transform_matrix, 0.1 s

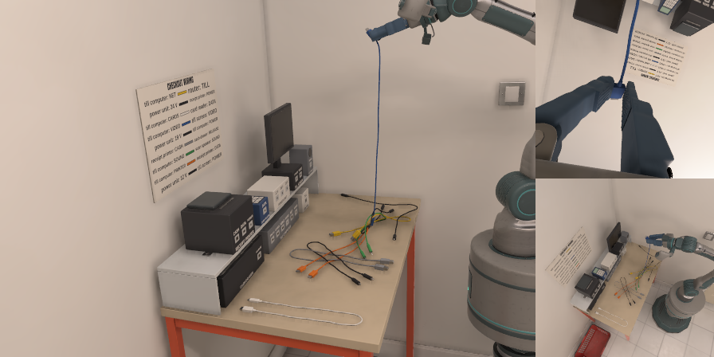R 452 110 1506, 94 9 -32, -10 100 0, 18. Base. Camera 8 1621 1594, 46 -83 -31, -88 -46 -8
matrix: -0.323 -0.099 0.941 0.452 -0.035 0.995 0.093 0.110 -0.946 -0.003 -0.325 1.506; gripper: 0.018
base: 0.000 0.000 0.000

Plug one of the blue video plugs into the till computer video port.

matrix: -0.312 -0.108 0.944 0.452 -0.035 0.994 0.102 0.112 -0.949 -0.001 -0.314 1.516; gripper: 0.000
